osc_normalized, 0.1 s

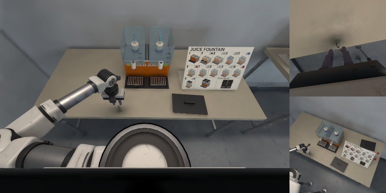R 577 166 113, 1 0 -100, -1 -100 0, 29. Base. Head 0 58. Camera 239 0 723, 53 0 -85, 0 -100 0

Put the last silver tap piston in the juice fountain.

[0.000, -0.006, -0.075, 0.000, 0.000, 0.000, 0.48, 0.000, 0.000, 0.000, 0.000, 0.000]
